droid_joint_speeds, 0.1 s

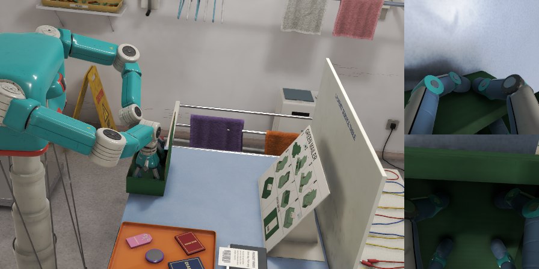R joints 69 23 -81 79 74 -76 -61, 449 -59 15, 0 0 -100, -67 74 0, 67, tips 0 -40 123, 40 0 123, 0 40 123, -40 0 123. L joints 74 30 -96 99 -144 69 143, 495 81 35, 56 -1 -83, 62 66 41, 12, tips 0 11 120, 11 0 120, 0 -15 118, -15 0 121. Torso joints 559. Base. Camera 481 -1591 1087, 9 87 -49, 99 -5 9

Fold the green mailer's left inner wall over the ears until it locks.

[0.00, 0.00, 0.00, 0.01, 0.00, 0.00, 0.00, 0.50, 0.000, 0.000, 0.000, 0.000, 0.000, 0.000, 0.000, 0.000, 0.000, 0.000, 0.000, 0.000, -0.05, -0.03, -0.03, 0.04, -0.23, 0.09, 0.16, 0.92, 0.000, 0.014, 0.012, 0.026, 0.000, 0.021, 0.000, -0.030, 0.016, -0.026, 0.000, 0.021, 0.000, 0.000, 0.000, 0.00]
